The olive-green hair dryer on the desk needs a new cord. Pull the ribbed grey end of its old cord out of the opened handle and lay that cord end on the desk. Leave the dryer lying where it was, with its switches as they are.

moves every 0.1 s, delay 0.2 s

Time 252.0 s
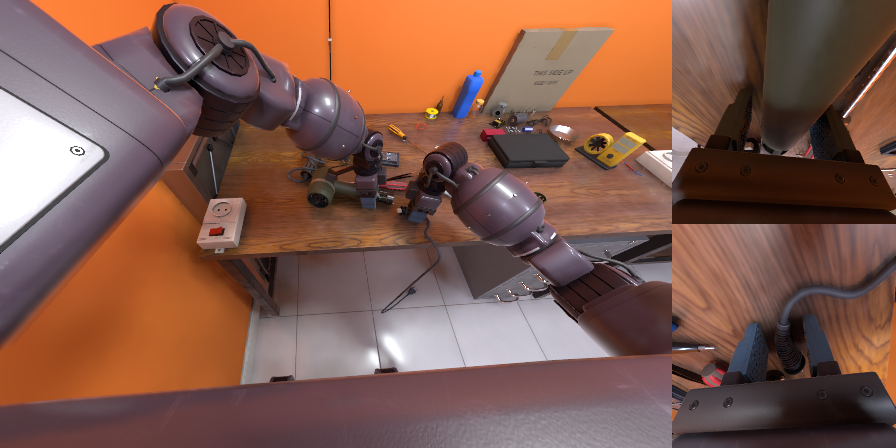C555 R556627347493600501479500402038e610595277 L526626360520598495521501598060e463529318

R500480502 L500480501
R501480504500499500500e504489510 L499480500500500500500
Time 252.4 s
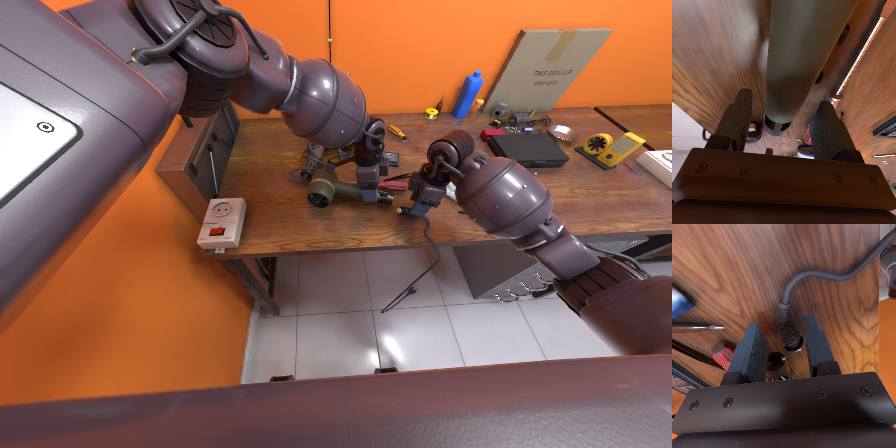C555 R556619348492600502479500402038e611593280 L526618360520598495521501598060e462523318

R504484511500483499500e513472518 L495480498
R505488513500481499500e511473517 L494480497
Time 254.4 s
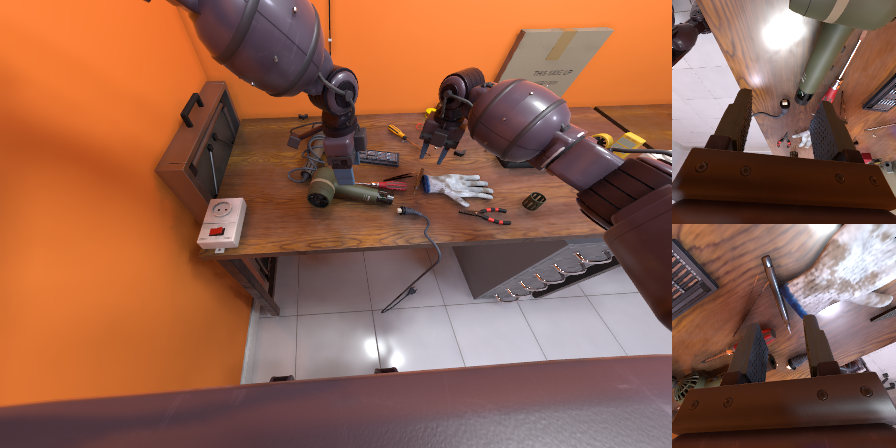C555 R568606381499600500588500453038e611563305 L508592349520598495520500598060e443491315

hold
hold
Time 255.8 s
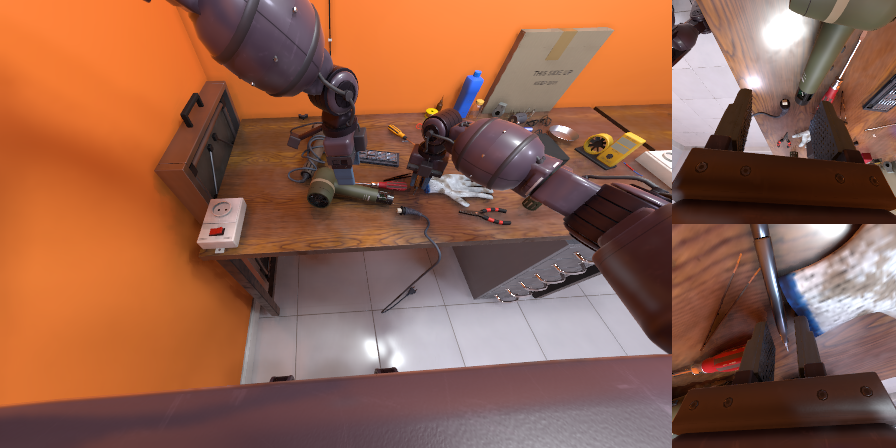C555 R563625373500600499592500460023e610571301 L508592349520598495520500598060e443491315

R500504500
hold
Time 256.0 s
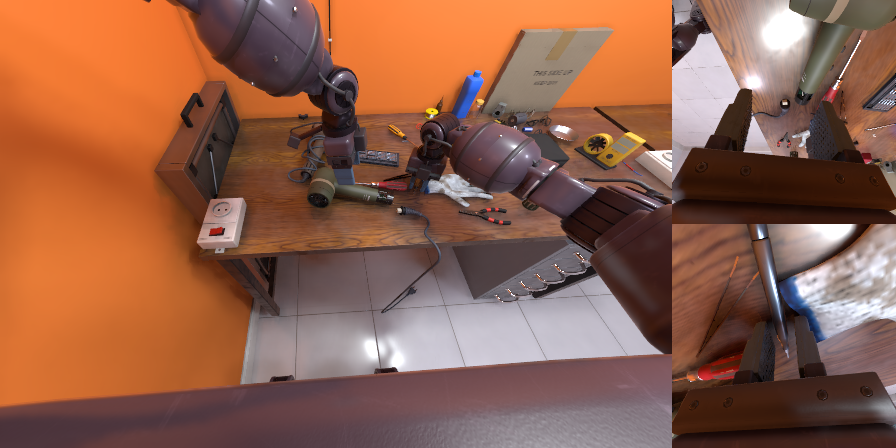C555 R562627373500600499592500460023e609573301 L508592349520598495521500598060e443491315

hold
R500501500500500500477
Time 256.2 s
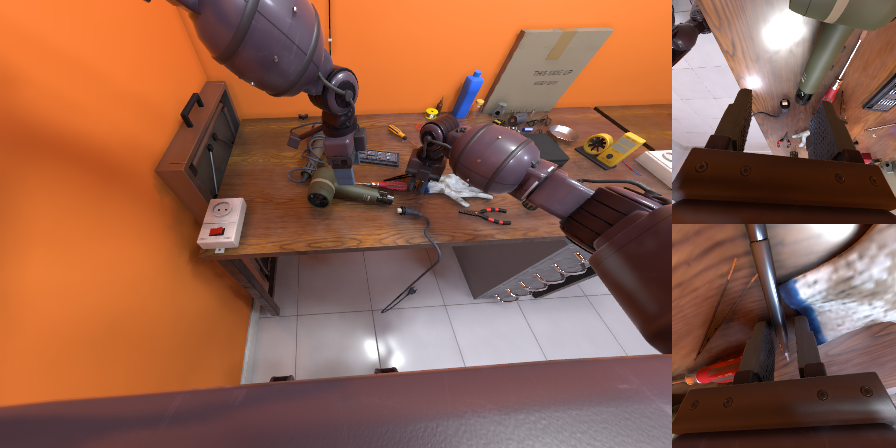C555 R562628373500600499592500460023e609573301 L508592349520598495520500598060e443491315

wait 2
R500500500
hold
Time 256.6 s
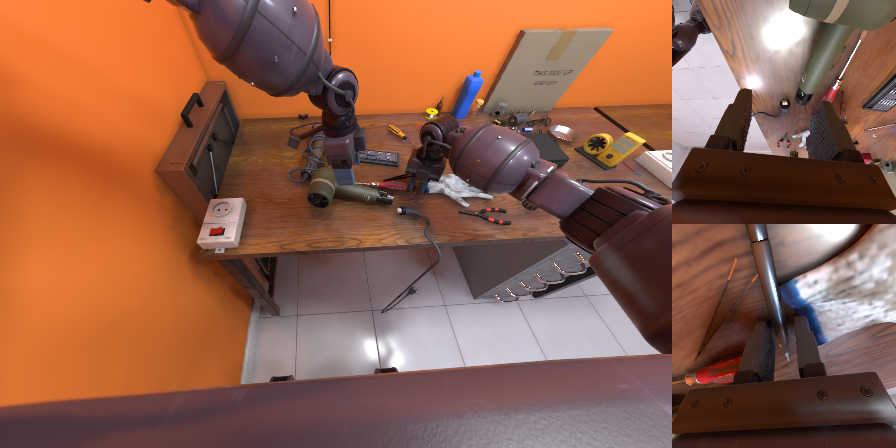C555 R562628373500600499592500460015e609573301 L508592349520598495520500598060e443491315

hold
hold
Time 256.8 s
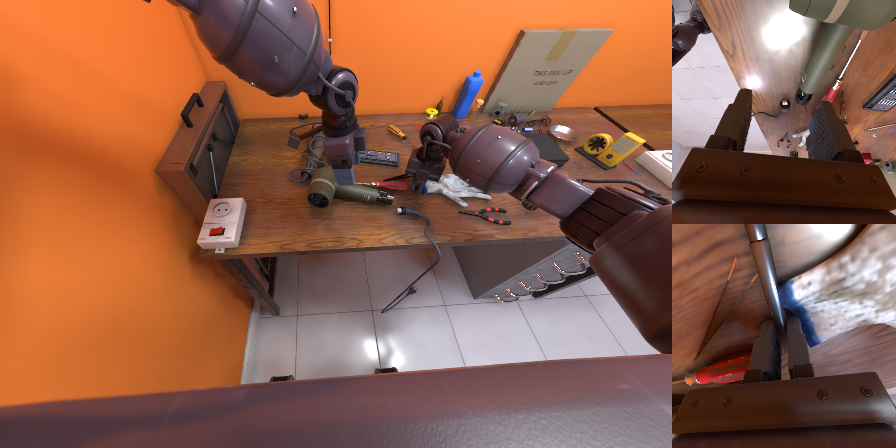C555 R562628373500600499592500460010e609573301 L508592349520598495521500598060e443491315

hold
R500497499
R500494496
R499494491
R497497486
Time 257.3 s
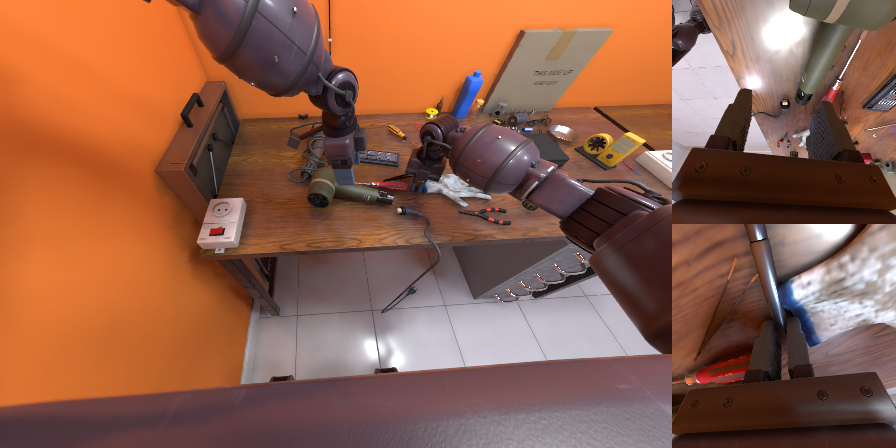C555 R562627373500600499592500460010e609573300 L508592349520598495521500598060e443491315

R495500484
R494502485e504507491
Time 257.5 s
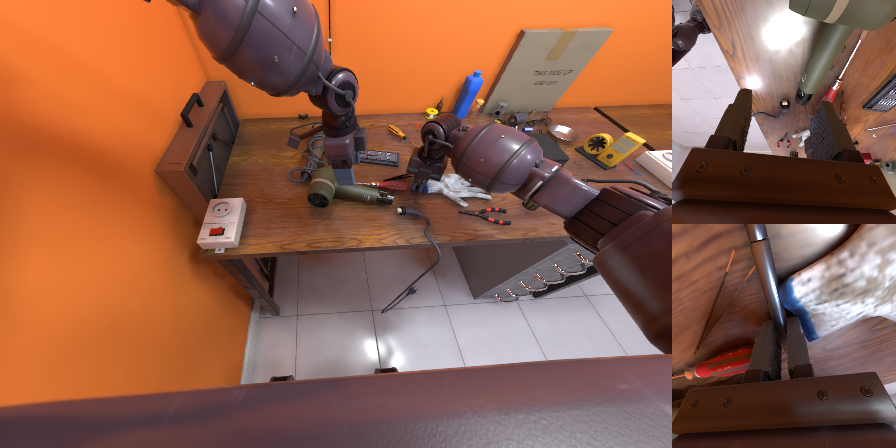C555 R562626371500600499592500460010e611572300 L508592349520598495521500598060e443491315

R495504487
R496505491
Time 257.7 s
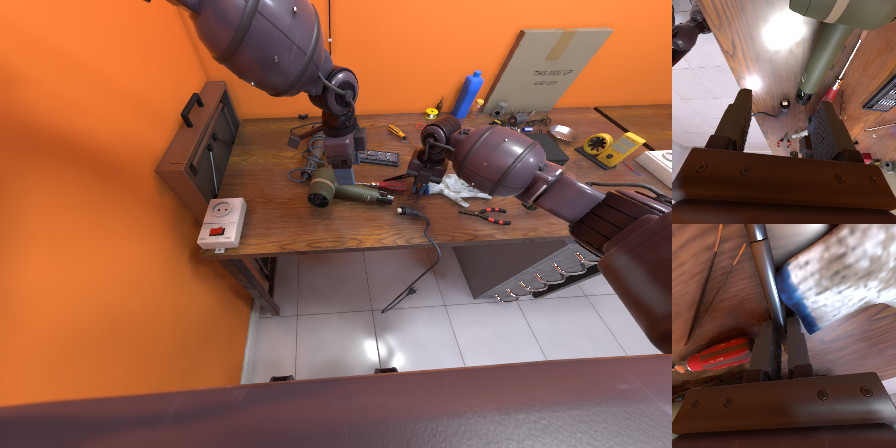C555 R561626367500600499592500460010e613574297 L508592349520598495521500598060e443491315

R498504496
R499504498
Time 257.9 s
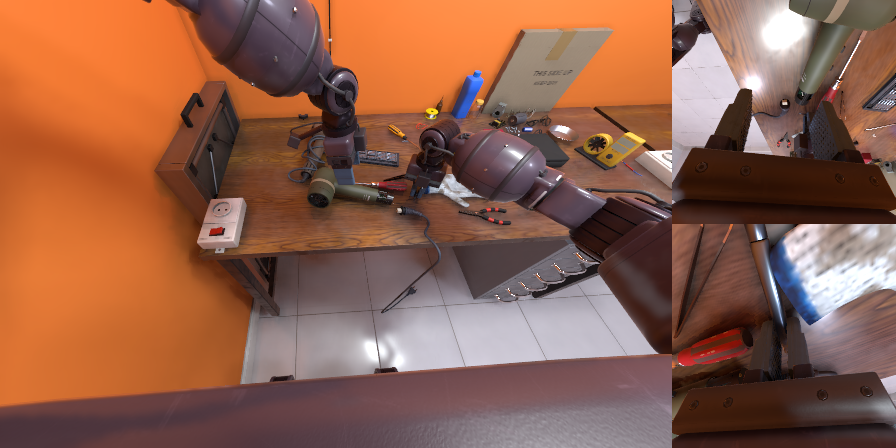C555 R560627365500600499592500460010e613575296 L508592349520598495520500598060e443491315

hold
R500501500500500500515
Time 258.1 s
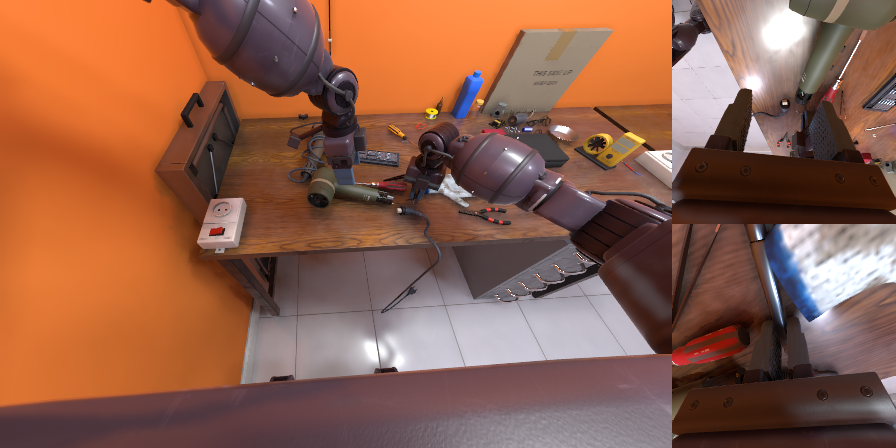C555 R560628364500600499592500460010e613575296 L508592349520598495521500598060e443491315

R500501500500500500511
hold
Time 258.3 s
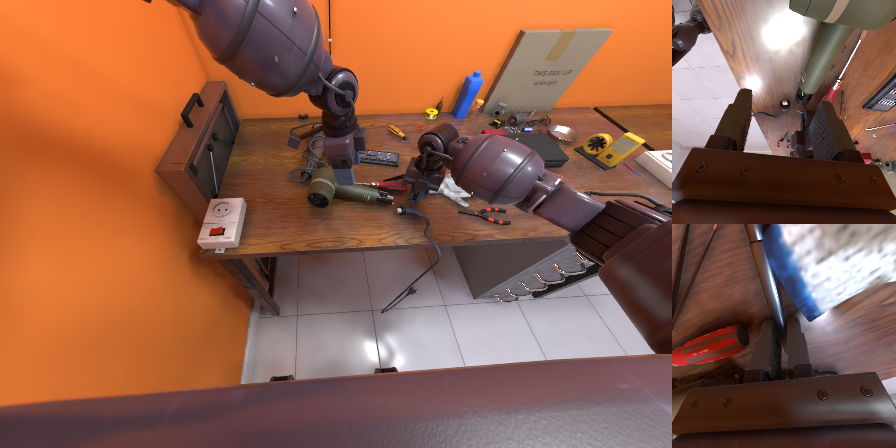C555 R560628364500600499592500460010e613575296 L508592349520598495521500598060e443491315

hold
hold
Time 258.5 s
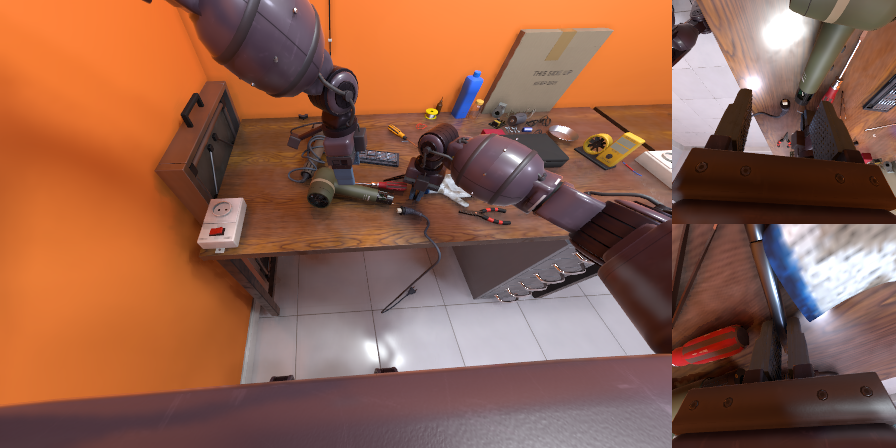C555 R560628364500600500592500461012e613575296 L508592349520598495521500598060e443491315

hold
hold
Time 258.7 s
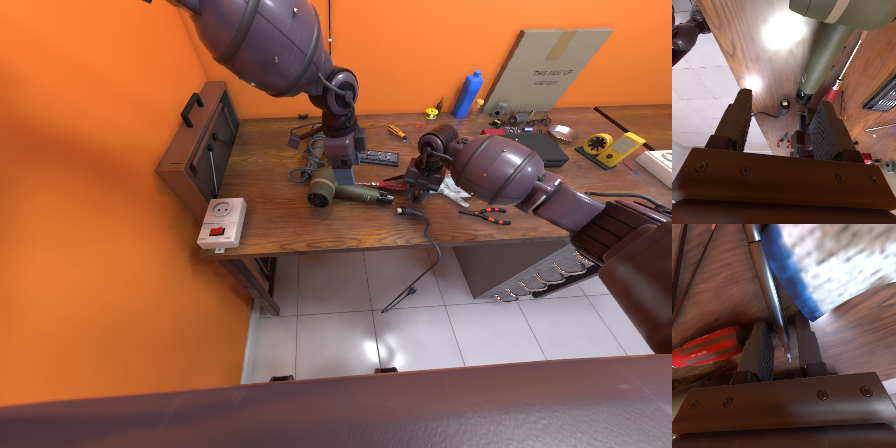C555 R560628364500600499592500460021e613576296 L508592349520598495521500598060e443491315

hold
R500493500
R500485500
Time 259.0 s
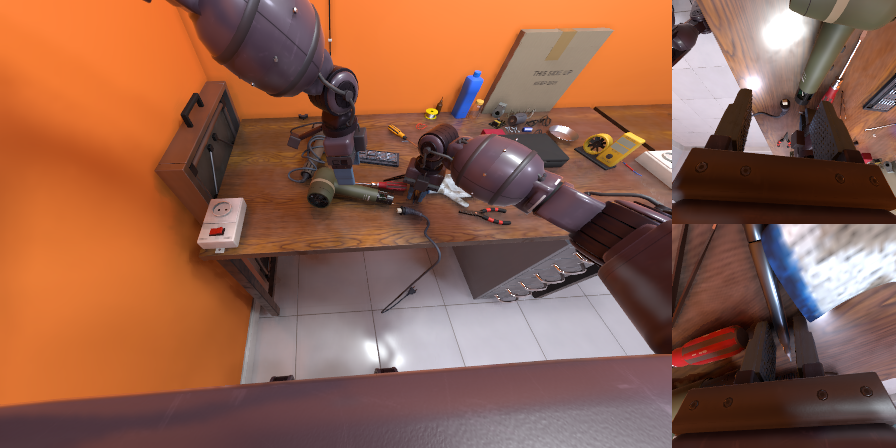C555 R560628364500600499592500460021e613576296 L508592349520598495521500598060e443491315

R501472500
R502465497500500500540
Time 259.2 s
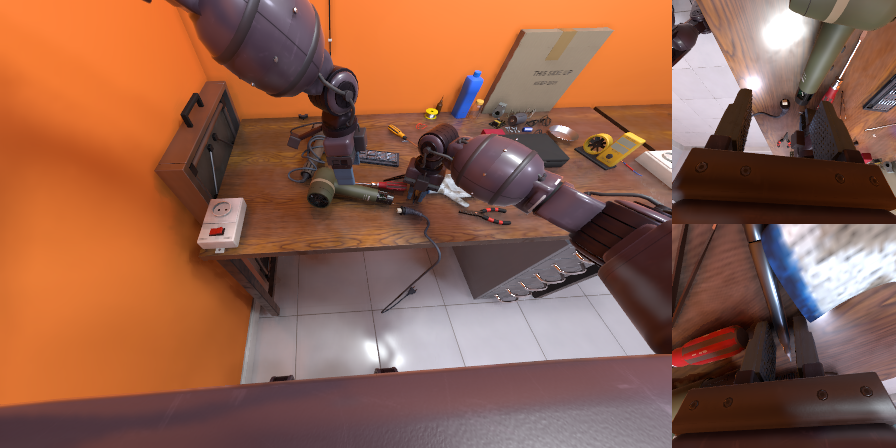C555 R560626364500600499592500461021e614574296 L508592349520598495521500598060e443491315

R507459495500500500540
R514459493500500500540
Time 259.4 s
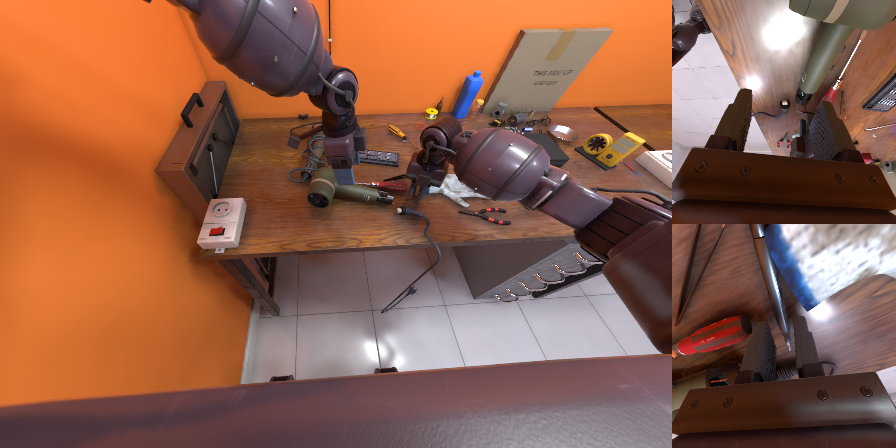C555 R560620364500600500592500460021e615572297 L508592349520598495521500598060e443491315

R522462490500500500540
R528467488499500500540
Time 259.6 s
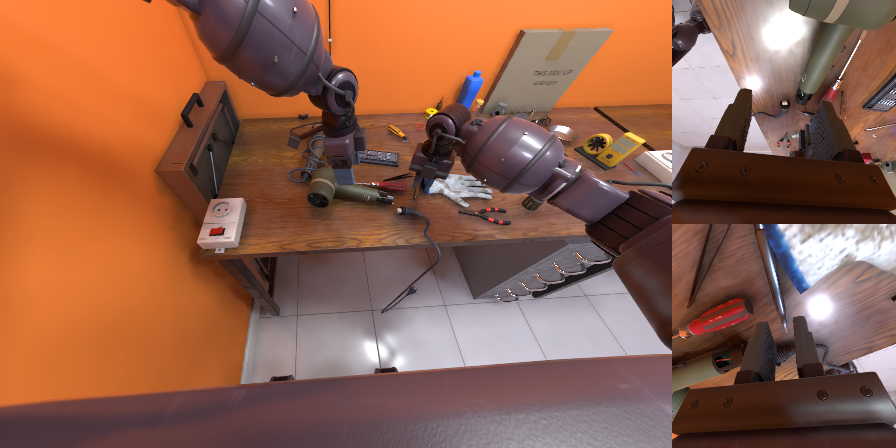C555 R561614363500600500592500461025e617570296 L508592349520598495521500598060e443491315

R530471487499500500540
R529474489
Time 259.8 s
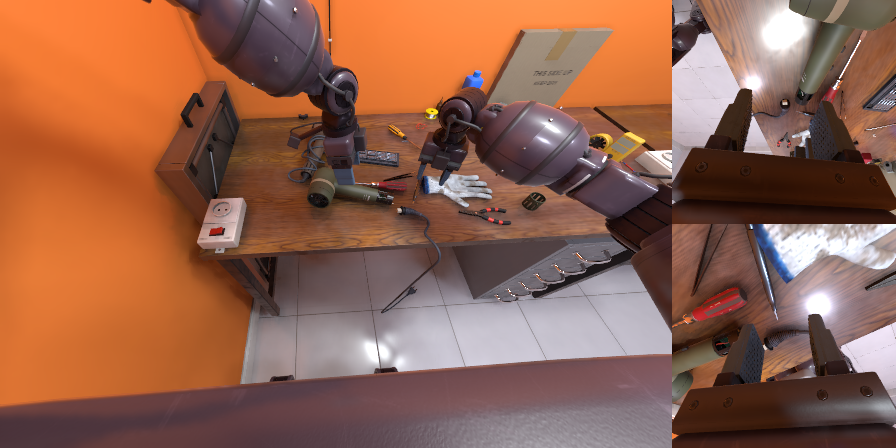C555 R565606361500600500592500460054e621566295 L508592349520598495521500598060e443491315

R523480490
R515487493
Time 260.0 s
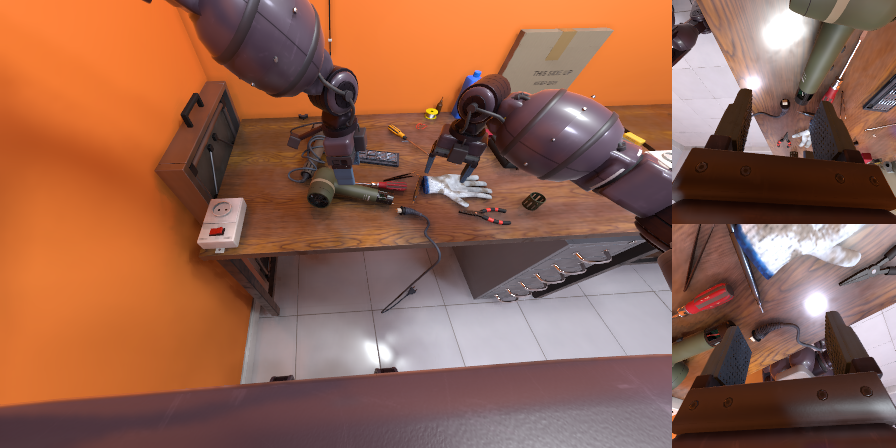C555 R571599359500600500592500460083e627561292 L508592349520598495521500598060e443491315

R507494496
hold
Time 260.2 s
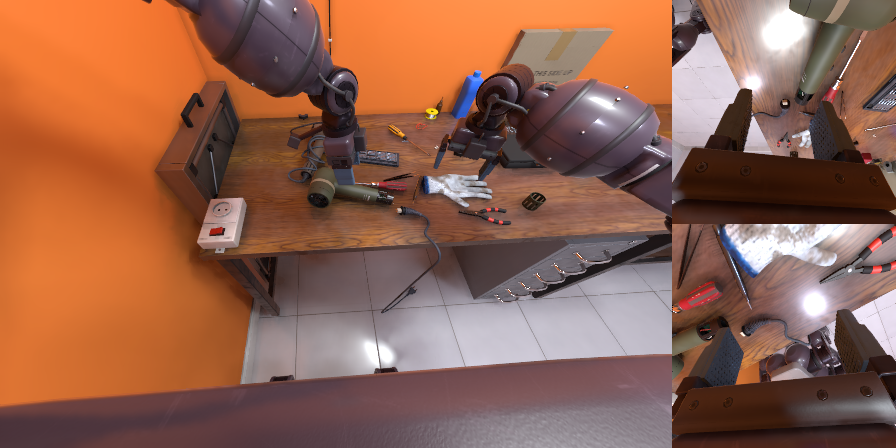C555 R576595357500600500592500460094e631558289 L508592349520598495521500598060e443491315

hold
hold
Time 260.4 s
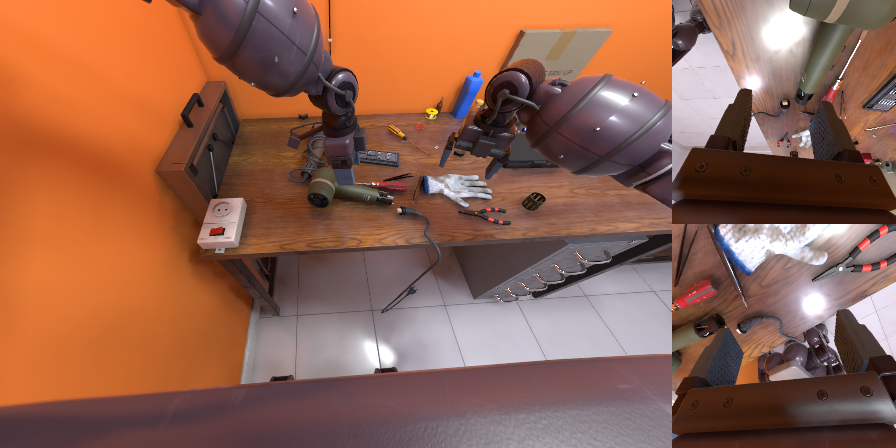C555 R578593356500600500592500460094e632557288 L508592349520598495521500598060e443491315

hold
R500500500
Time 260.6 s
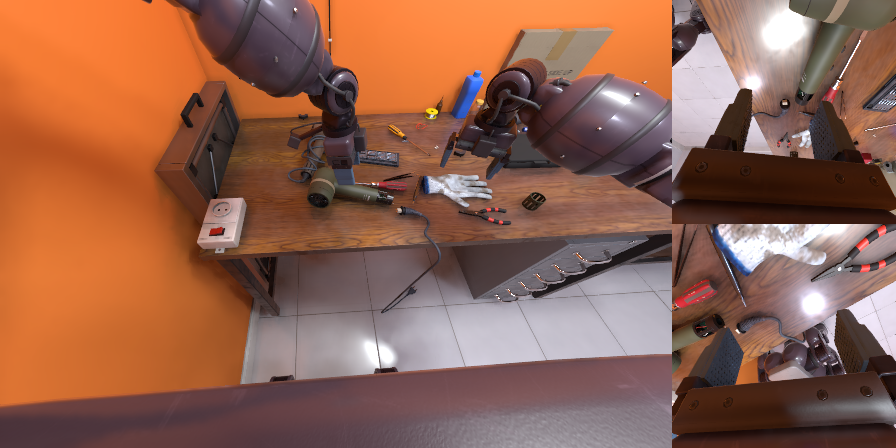C555 R578593356500600499592500460094e632557288 L508592349520598495521500598060e443491315

hold
hold
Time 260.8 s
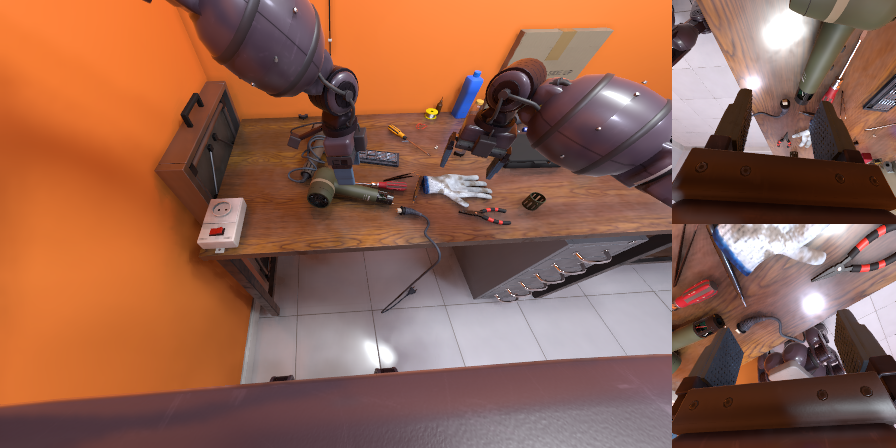C555 R578593356500600499592500460094e632557288 L508592349520598495521500598060e443491315

hold
hold
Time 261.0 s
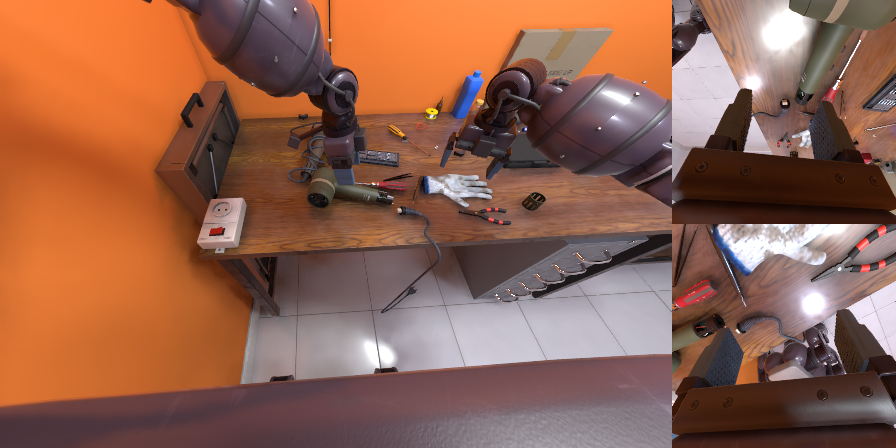C555 R578593356500600499592500460094e632557288 L508592349520598495521500598060e443491315

hold
hold
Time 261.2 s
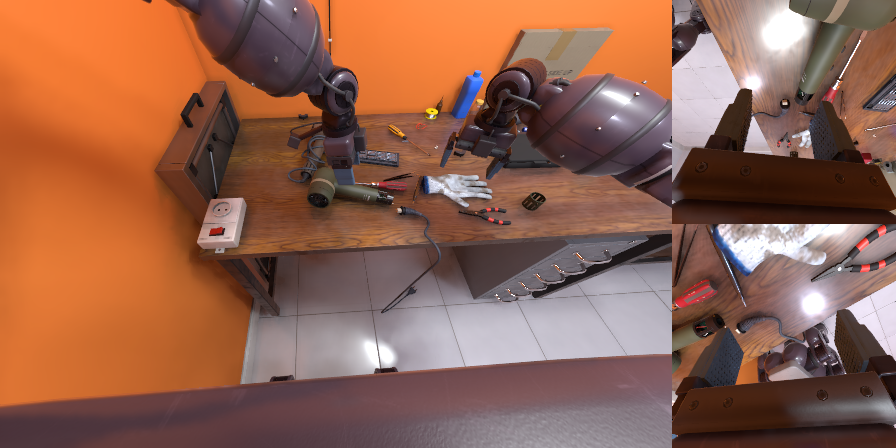C555 R578593356500600499592500460094e632557288 L508592349520598495521500598060e443491315

done
